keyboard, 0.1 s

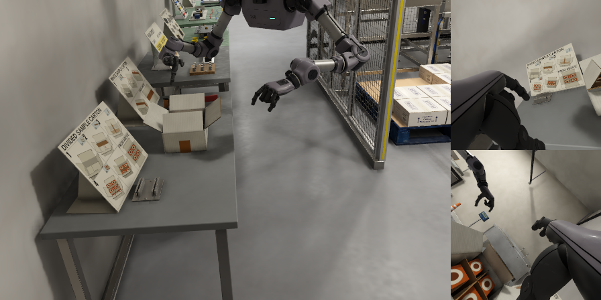R -285 563 1892, 1 67 -74, 39 -69 -61, 96, tips 15 -37 107, 29 132 104, 5 134 105, -19 133 102, -44 123 84. L 106 588 1502, -52 85 -8, 73 50 46, 47, tips 15 -4 125, 24 -88 125, 5 -44 74, -11 -40 66, -27 -37 59. Base. Camera 814, -3 46 89, 100 7 0

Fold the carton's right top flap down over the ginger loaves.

L> a10 f2 w13 k5 e5 j1
